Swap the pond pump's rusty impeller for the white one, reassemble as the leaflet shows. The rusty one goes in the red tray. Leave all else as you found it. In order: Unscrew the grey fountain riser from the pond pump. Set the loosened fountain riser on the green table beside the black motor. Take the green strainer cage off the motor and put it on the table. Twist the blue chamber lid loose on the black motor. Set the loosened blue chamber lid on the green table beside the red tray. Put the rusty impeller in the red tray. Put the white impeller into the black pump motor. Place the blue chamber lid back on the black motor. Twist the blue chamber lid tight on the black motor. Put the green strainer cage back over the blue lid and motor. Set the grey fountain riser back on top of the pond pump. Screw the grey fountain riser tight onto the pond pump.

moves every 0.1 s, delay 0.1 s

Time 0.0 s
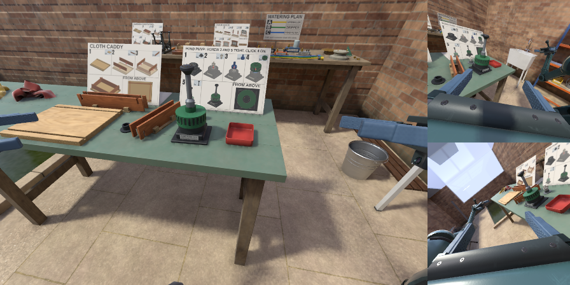C536 R552541310410508542542538582110e597610271 L405556333588507546546498411110e378583243

hold
R500498500 L500498500
R500493500e500493500 L500493500e500493500
R500486500e499486499 L500486500e500486500
R500481500e499481500 L500480500e500480500
R500476500e503477502 L500476500e499478501
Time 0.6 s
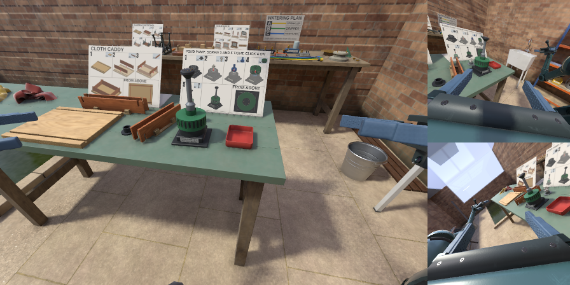C536 R552540310410508542542538582110e597609271 L405555333588507546546498411110e378583243

R500474500e505475503 L500475500e499478501
R500477500e502478501 L500478500e500479500
R500480500e499480500 L500480500e500480500
R500481500e499481499 L500480500e500480500
R500480500e499481500 L500480500e500480500
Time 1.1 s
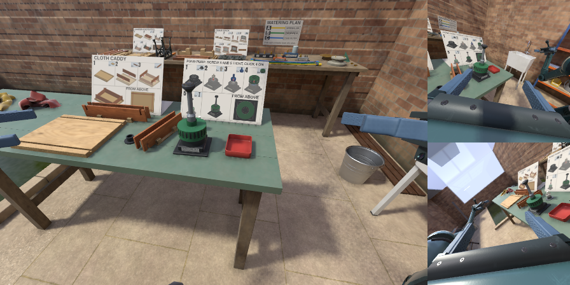C536 R552539310410508542542538582110e598608272 L405554333588507546546498411110e378583243

R500481500e499481500 L500481500e500480500
R500480500e500480500 L500480500e500480500
R500479500e500479500 L500480500e500480500
R500480500e500480499 L500480500e500480500
R500481500e499481499 L500481500e500480500
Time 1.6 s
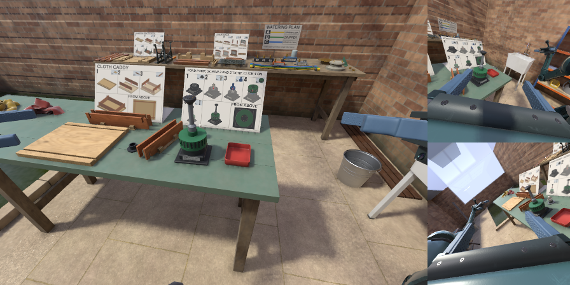C536 R552539310410508542542538582110e598608272 L405554333588507546546498411110e378583243

R500483500e497482498 L500483500e500481499
R500487500e494486496 L500487500e501484498
R500494500 Le501491499
hold
hold
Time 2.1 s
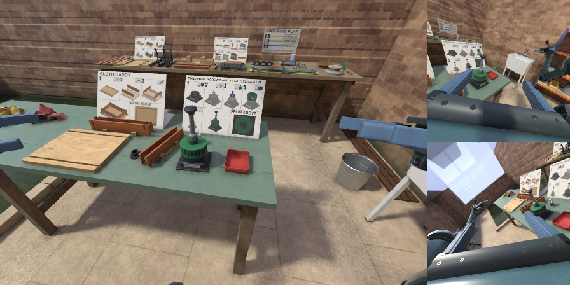C536 R552541310410508542542538582110e596610270 L405556333588507546546498411110e379584243

hold
hold
hold
L500499500 B506500500
B517500500
B531500500
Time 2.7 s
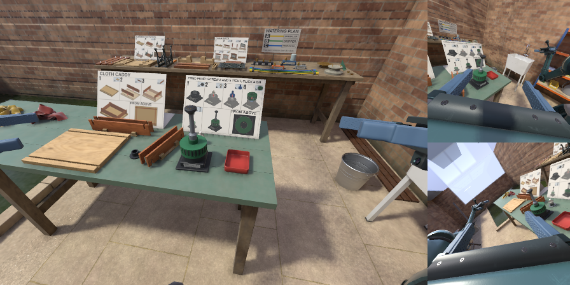C536 R552541311410507542542538582110e596610273 L405556333588507546547498411110e378584245

B543500500
B552500500
B558500500
B560500500
B558500500
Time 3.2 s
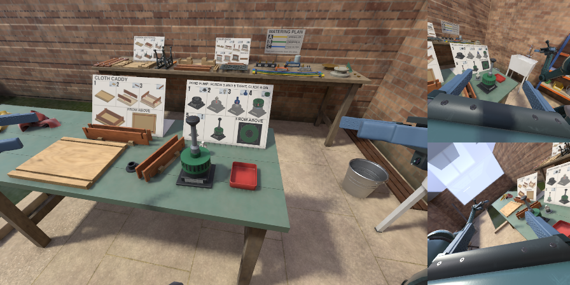C536 R552541310410508543542538582110e597610271 L405556333588507546547498412110e378584243

B553500500
B545500500
B534500499
B520500499
B507500500
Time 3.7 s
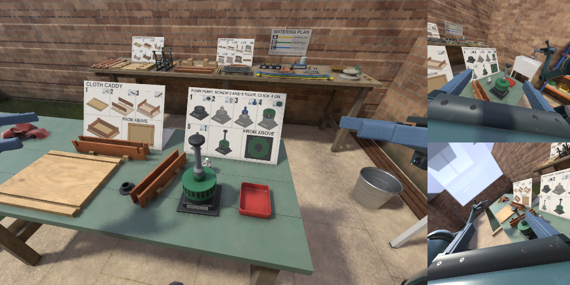C536 R552541310410508542542538582110e597610271 L405556333588507546546497411110e379583243

hold
hold
hold
hold
hold
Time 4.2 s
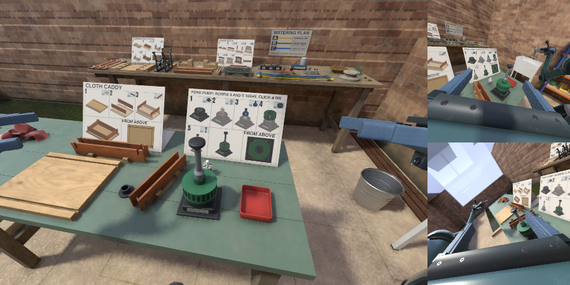C536 R552541310410508542542538582110e597610271 L405556333588507546546498411110e379584243

hold
hold
R499500501500499500500
R497499502499498501500
R496498504498497502500e497499507
R494498505498495502500e494499511
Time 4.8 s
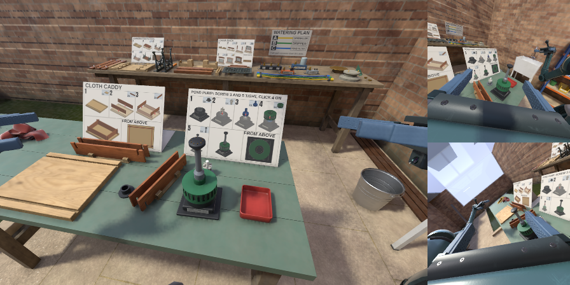C536 R551540311409507540540539583110e596610272 L405556333588507546546498411110e378584243

R491498506497494502500e494498513
R489497507497493502500e493497515
R487496509496492502500e492496517
R484496510495490502500e491494519
R481496510495489501500e490493521
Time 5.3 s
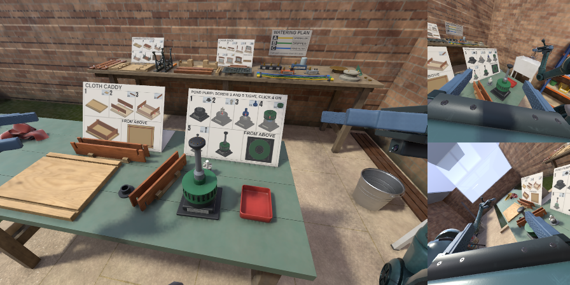C536 R546539315404506527527546585110e592607281 L405556333588507546547498412110e378584243

R477495510495488500500e489492523
R473495510494488500500e488490524
R470495509494487498500e487488525
R467496509493486496500e486485526
R464496508493486495500e485483526
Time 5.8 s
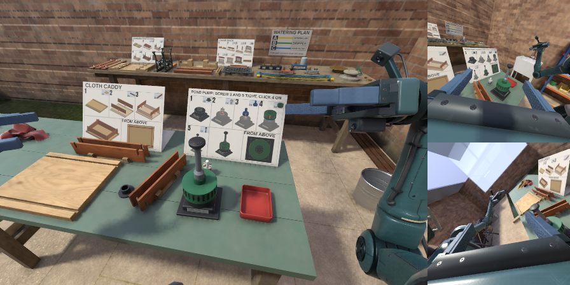C536 R531536320400509503507555583110e585601295 L405556333588507546547498412110e378583243

R460497506493486493500e484481526
R458499504494487491500e485478526
R456501502494488488500e485476525
R456504500494489486500e484473524
R456506499495490485500e484471523
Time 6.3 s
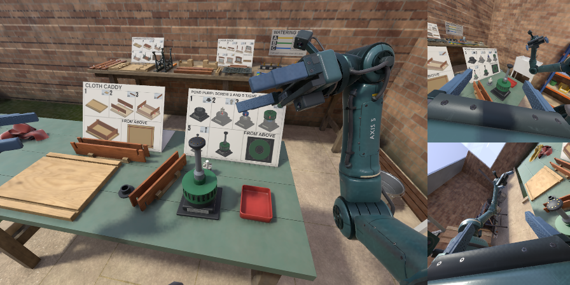C536 R509536323406525475498566575110e576588309 L405556333588507546547498412110e378584243

R457510499496491483500e485469521
R459513499497493481500e485467519
R463516499498495480500e485465517
R467519500499497479500e487466514
R471522503500500478500e487465512
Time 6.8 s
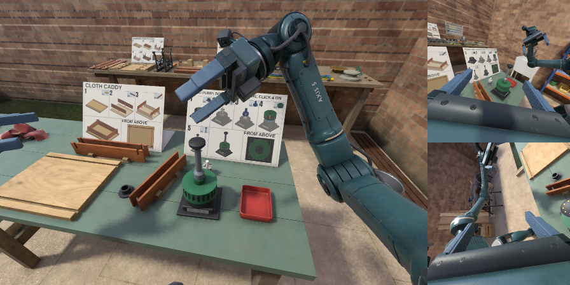C536 R487543322425553460511569571110e567570319 L405556333588507546547498412110e379584243

R476523506501502477500e487463510
R483523509503503477500e487462508
R489522512504505479500e490466505
R494521515504507480500e492467503
R499520519505508480500e492466501 Le500500500
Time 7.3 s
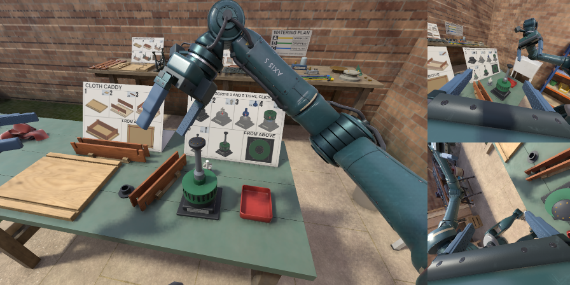C536 R476556327452581466542555572110e561550323 L405556333588507546547498412110e379584243

R503517522506509481500e491466500
R507513523507509482500e492470498
R511509524507510484500e494472497
R513505524507510486500e496474496
R514503523507510487500e495477496
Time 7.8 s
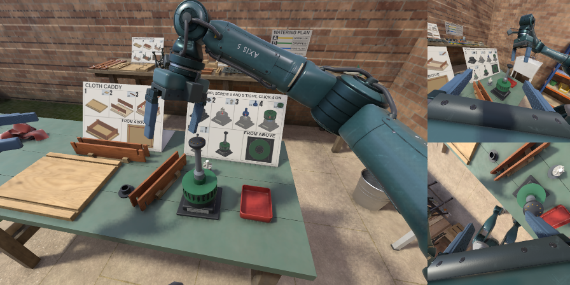C536 R480563339478596482569528567110e557534321 L405556333588507546546498411110e379583243

R514501522507509488500e495479495
R514499520506508490500e497482495
R514497517506507492500e498485496
R512496514505506494500e499487496
R510496511504505495500e498490497
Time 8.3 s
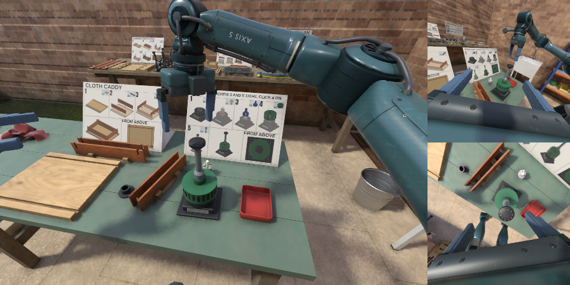C536 R488563350495600496582506557110e555525319 L405556333588507546547498412110e378584243

R507497508503504496500e498493498
R504499505e499496499
R502500502501501499500
R501500501
hold
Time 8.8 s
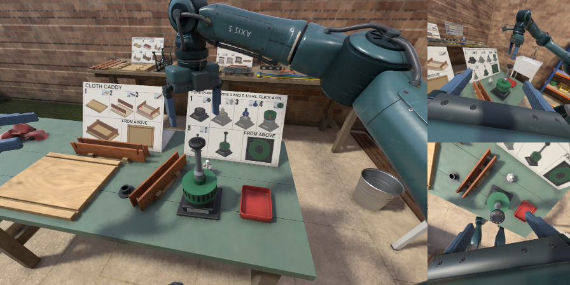C536 R490562353500600500585500553110e555523318 L405556333588507546546498411110e378584243

hold
R500500500500520500460
R499500500500540500460
R499500500500549500461
R500500499500552501500
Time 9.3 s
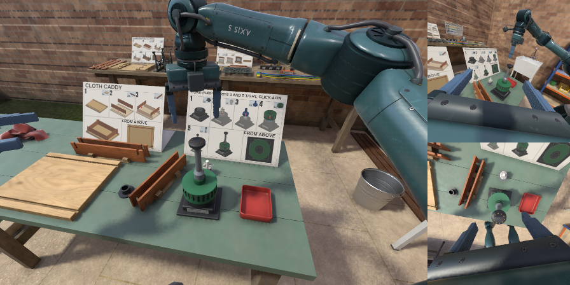C536 R490562353500600500600500507087e554521318 L405556333588507546546498411110e378584243

R501500500500552501500
R501500499499547500500
R501503493499534500500
R502509488500522500500
R503517489500517500500
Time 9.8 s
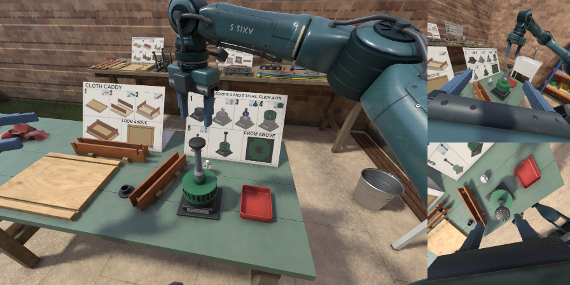C536 R491564351500600500578500437066e557520318 L405556333588507546546498411110e379584243

R502525493500515500500
R501529498500515500500
R500529500500515500500
R500525500499515500500
R500520500500515500500
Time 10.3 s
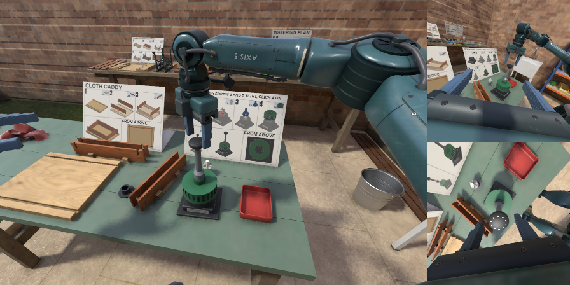C536 R491578349500600500556500417066e560525319 L405556333588507546546498411110e378584243

R500515500500515500500
R500512500500514500500e501501500
R500507500500509501500e501497499
Re501497499
hold
